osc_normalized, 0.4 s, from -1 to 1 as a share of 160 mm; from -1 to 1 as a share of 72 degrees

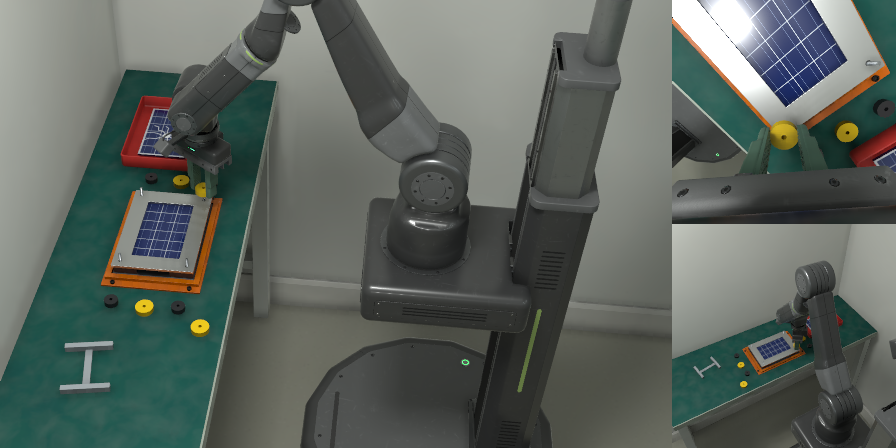R 489 -101 65, 0 0 -100, 83 -55 1, 30. Base. Camera 167 1401 1376, 3 -74 -68, -100 -8 4

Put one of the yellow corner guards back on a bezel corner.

[-0.002, -0.002, -0.046, 0.007, 0.003, 0.000, 0.56, 0.000, 0.000, 0.000]
